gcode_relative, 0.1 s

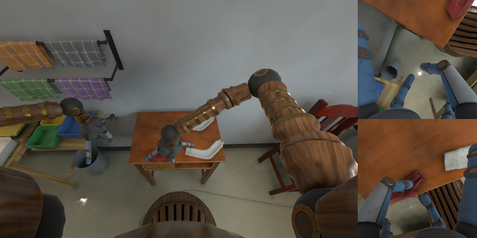R 429 53 52, 10 7 -99, -94 -32 -12, 41, tips 0 -30 178, 146 0 158, 0 30 178, -143 0 161. L 477 421 134, -2 -8 -100, -27 -96 8, 28, tips 0 24 179, 146 0 157, 0 -24 179, -144 0 160. Base. Head 0 54. Camera 100 -6 861, 58 0 -81, 0 -100 0

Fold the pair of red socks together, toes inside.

T1 G91 G1 X-5.5 Y0.9 Z-1.5 A0.9 B-1.8 C1.2 S31.0
T1 M100 (thumb) 0.0 3.3 -1.6
T1 M100 (index) -4.7 0.0 3.0
T1 M100 (middle) 0.0 -4.7 -2.6
T1 M100 (ring) 2.7 0.0 2.4
T2 G91 G1 X-1.4 Y3.5 Z0.2 A0.0 B0.0 C0.0 S28.3
